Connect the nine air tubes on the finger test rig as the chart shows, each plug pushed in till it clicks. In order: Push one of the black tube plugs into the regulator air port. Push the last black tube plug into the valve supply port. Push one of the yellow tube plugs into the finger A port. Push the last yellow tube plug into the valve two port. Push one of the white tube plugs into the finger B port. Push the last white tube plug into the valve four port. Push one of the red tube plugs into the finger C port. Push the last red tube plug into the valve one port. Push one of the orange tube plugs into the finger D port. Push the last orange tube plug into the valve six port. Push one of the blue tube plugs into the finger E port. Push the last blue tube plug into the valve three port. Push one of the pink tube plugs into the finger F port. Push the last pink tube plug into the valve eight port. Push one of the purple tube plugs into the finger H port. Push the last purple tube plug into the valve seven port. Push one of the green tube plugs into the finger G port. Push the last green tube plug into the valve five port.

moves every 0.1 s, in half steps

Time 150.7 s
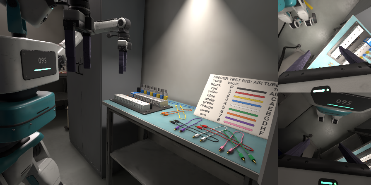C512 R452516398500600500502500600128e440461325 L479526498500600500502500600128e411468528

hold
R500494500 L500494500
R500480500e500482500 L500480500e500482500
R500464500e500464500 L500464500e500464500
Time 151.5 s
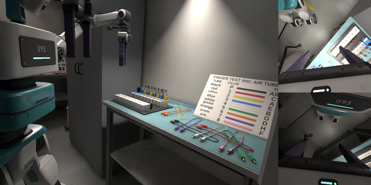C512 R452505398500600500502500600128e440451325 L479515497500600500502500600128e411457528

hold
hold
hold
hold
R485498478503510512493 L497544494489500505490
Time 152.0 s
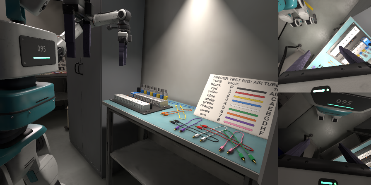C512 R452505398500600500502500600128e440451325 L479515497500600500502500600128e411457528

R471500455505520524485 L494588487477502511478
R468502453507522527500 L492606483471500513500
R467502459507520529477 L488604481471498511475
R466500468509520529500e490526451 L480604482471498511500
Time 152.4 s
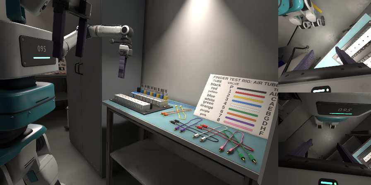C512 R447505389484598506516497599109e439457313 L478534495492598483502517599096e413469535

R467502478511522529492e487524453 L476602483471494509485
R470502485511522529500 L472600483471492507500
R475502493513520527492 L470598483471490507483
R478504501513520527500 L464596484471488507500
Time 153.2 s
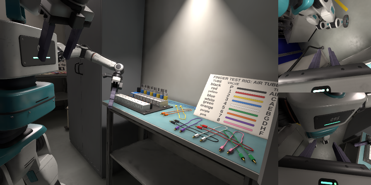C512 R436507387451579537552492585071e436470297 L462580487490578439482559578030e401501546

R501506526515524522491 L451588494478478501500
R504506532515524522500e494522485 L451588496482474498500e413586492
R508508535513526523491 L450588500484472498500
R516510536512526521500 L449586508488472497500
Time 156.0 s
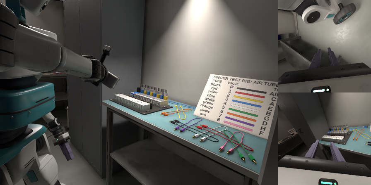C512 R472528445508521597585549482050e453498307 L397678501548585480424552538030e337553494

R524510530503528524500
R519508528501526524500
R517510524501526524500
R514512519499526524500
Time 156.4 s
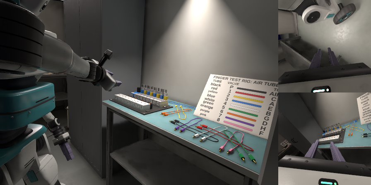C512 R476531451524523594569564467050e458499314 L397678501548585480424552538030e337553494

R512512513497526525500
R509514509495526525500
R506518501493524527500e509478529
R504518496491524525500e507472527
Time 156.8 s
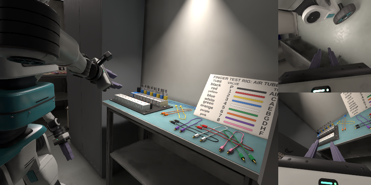C512 R478534453537533587547574453050e460494321 L397678501548585480424552538030e337553494

R501520490489524523500e505464528
R498522484485524524500e503458524
R495524474483524524500e499454522
R492524469482522522500e494452521
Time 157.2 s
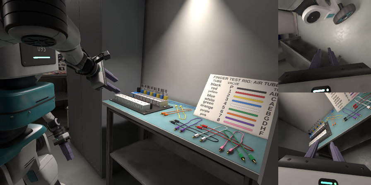C512 R478538450543547577526576440050e461486327 L397678501548585480424552538030e337553494

R492522463482522520500e492454515
R489522457480524520500e490452515
R486520451480524520500 L500500500
R484516447478524519500
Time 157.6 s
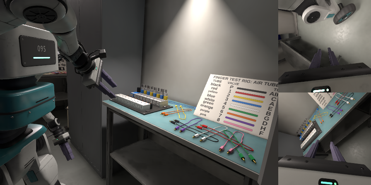C512 R475544439547566559499567426050e458476329 L397678501548585480424552538030e337553494

R481514444478522519500
R479512440478522519500
R474508434478524517500
R473506439480524516500
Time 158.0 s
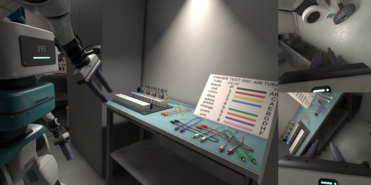C512 R471546426546580538477553418050e455468330 L397678501548585480424552538030e337553494

R482504464487514510500
R495502489
hold
hold
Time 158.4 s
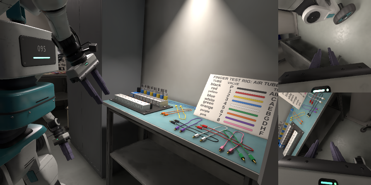C512 R468547421545584531470547417050e454466331 L397678501548585480424552538030e337553494

hold
B499500501
B492500511
B479499528
R496498500500500500500 B466499544
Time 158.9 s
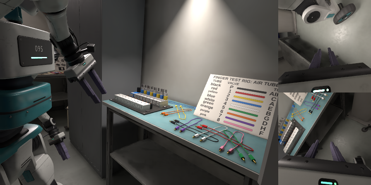C512 R462547426542584533475547415050e453466334 L386678502549585482421552534030e330553493

R494496501 B460499551
R498498502 L498500500 B462498549
B471498538
B485500520
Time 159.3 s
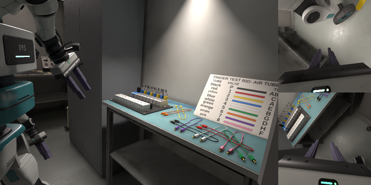C512 R443546437538584539486547413050e447466345 L357678501551585489418552523030e302553484

R504502498
L504500502 B501500499
L502500500 B500499501
B497500504
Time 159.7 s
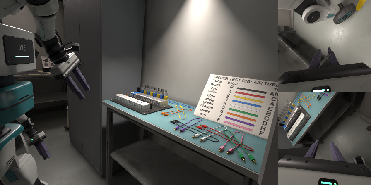C512 R443547437538584539486547413050e446466345 L357678501551585489418552523030e300553483

B496500505
B495500506
B494500507
B493500508
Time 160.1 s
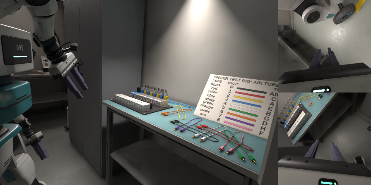C512 R440547438537584540488547412050e446466346 L353678501551585490417552521030e297553482

B493500509
B493500510
B492500511
B491500512
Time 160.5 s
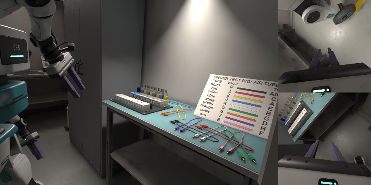C512 R437547440536584541491547412050e444466349 L348678500552585492417552519030e291553480

B490500512
B490500513
B490500513
B490500513
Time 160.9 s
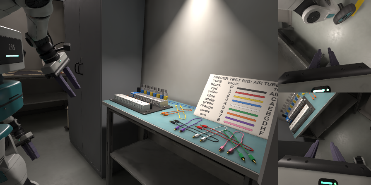C512 R430547443534584542495547412050e442466351 L338678499552585494416552515030e284553476

B490500513
B490500514
B489500514
B489499514
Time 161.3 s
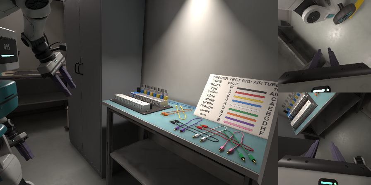C512 R424547445532584544498547412050e440466354 L330678497552585496416552512030e277553472

B490499513
B490500513
B490500513
B491500513
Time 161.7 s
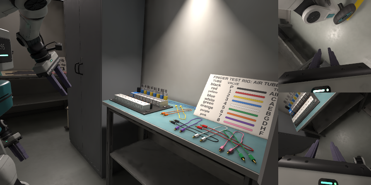C512 R418547447530584545502547412050e437466357 L322678495552585498415552508030e270553468

B491500512
B492500511
B492500510
B493500509
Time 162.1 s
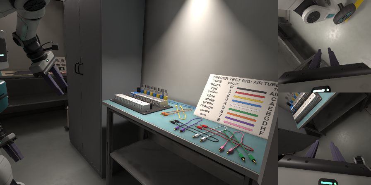C512 R413547448529584546505547412050e435466359 L315678493552585500415552505030e264553464

B493500508
B494500507
B495500506
B496500506
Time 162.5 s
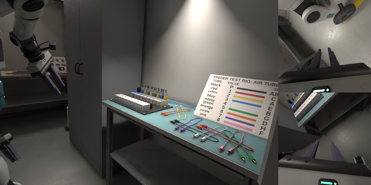C512 R410547449528584547507547412050e434466360 L311678492552585501415552503030e260553462

B497500505
hold
B499500501
hold
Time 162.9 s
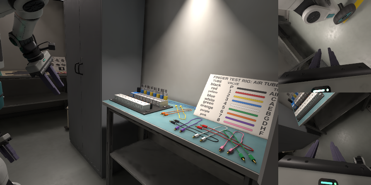C512 R409547449527584547507547412050e433466361 L310678492552585502415552503030e259553461

hold
hold
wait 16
B502500501
B509500504
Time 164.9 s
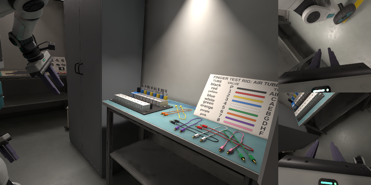C512 R409547449527584547508547412050e434466361 L310678492552585502415552503030e259553461

B518500508
B527500512
B535501516
B542501519
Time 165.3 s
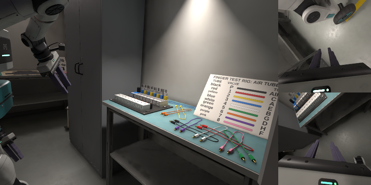C512 R417546457526584548511547412050e445466369 L317678495552585504415552500030e267553463

B548501522
L500500500 B554501525
B559501527
B563502529
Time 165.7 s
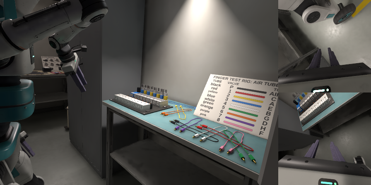C512 R434547473522584550517547413050e468466388 L331678504552585508415552493030e284553468

B566502530
B568502531
B568502531
B567502531
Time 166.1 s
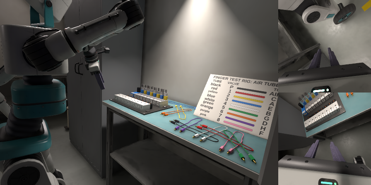C512 R453547496517584551525547415050e496466415 L348678517551585512416552485030e304553476

B565502530
B563502529
B559501527
B554501525
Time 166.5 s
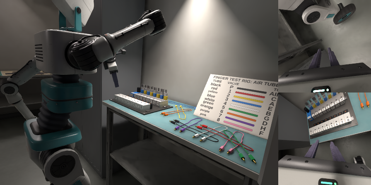C512 R470547519512584553533546418050e519466442 L363678531549585517418552478030e323553486

B548501523
B542501519
B535501516
L500500500 B527500512
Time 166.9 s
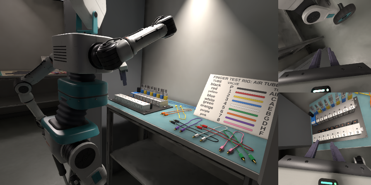C512 R479547536509584553538547420050e534466462 L372678541548585520419552473030e335553494

B518500508
B509500504
hold
hold
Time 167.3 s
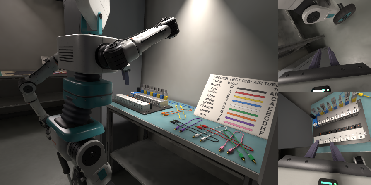C512 R482547540508584553539547421050e537466467 L374678543548585521420552471030e338553496

hold
hold
hold
R500500504505512509500
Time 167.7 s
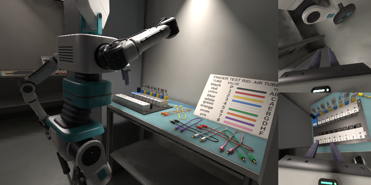C512 R482547540508584554539547421050e537466467 L374678543548585521420552471030e338553496

R503498510508524519500
R503498510510528521500
R503498510510528521500
R501498510511528523500
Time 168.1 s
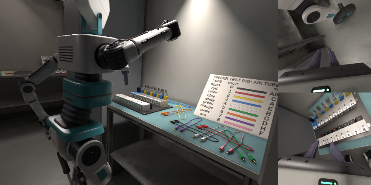C512 R482546542507581558515557419050e540470466 L374678543548585521420552471030e338553496

R503498512511528525500
R503498512511528523500
R503500510509526523500
R503498510509526525500
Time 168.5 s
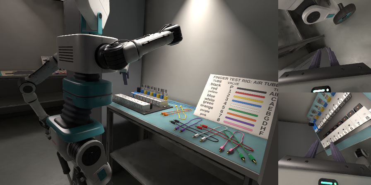C512 R483546544505578563487563423050e542475466 L374678543548585521420552471030e338553496

R503498510509526525500
R503498510511524525500
R503498510511524525500
R503498510509524527500
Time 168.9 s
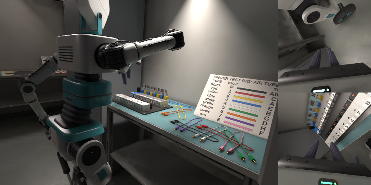C512 R484545547503573568460563433050e546481464 L374678543548585521420552471030e338553496

R503498510509524527500e511524493
R503498508509524527500
R503500508509524527500
R505500507509524527500
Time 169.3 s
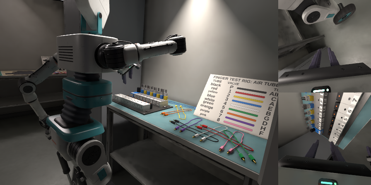C512 R484545548501570572439557445050e548487463 L374678543548585521420552471030e338553496

R505498509507522527500
R507498507507522527500
R507498507509522527500
R507498507507522529500
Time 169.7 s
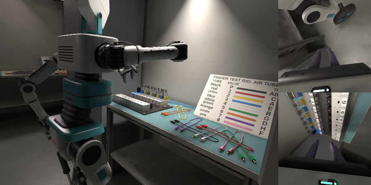C512 R486545550499565576417543463050e550495460 L374678543548585521420552471030e338553496

R507498507507522529500
R507498505507522529500
R506500503505522530500
R508498503505522530500e505526487
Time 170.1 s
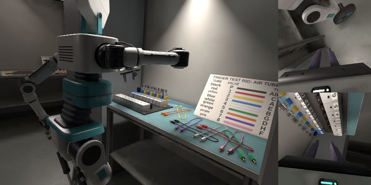C512 R487544552498561579405523480050e552503458 L374678543548585521420552471030e338553496

R508498503505522530500
R510498503505522528500
R510500503505522530500
R510500501503520530500
